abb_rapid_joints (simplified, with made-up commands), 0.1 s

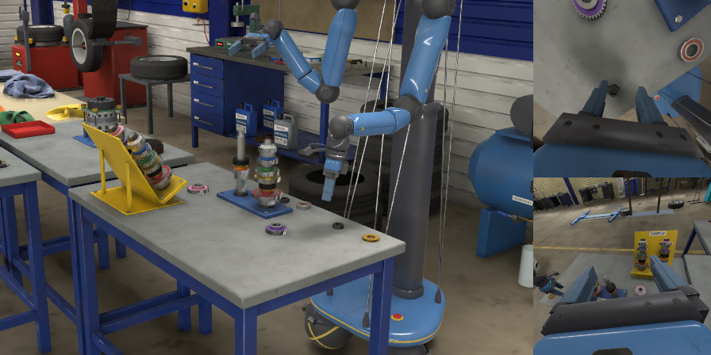R joints 49 3 141 61 -92 148, 459 -356 494, 91 28 -31, 30 -95 0, 94. L joints -1 13 81 5 -88 130, 538 190 106, 10 -10 -99, -78 -63 -2, 50. Torso joints 805. Base. Camera 2038 1685 815, -61 -73 -30, -77 64 1
T_ROB_R: MoveAbsJ [49.0,2.7,141.5,60.6,-91.7,147.6], v10, fine, tool0;
T_ROB_R: g_MoveTo 94.0;
T_ROB_L: MoveAbsJ [-0.6,12.6,81.3,5.4,-87.8,129.7], v10, fine, tool0;
T_ROB_L: g_MoveTo 50.4;
Set_torso [804.9];
Set_base [0.0,0.0,0.0];

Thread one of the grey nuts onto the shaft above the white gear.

T_ROB_L: MoveAbsJ [1.2,14.6,73.2,1.8,-85.8,126.0], v400, fine, tool0;
Set_base [0.1,0.0,0.0];
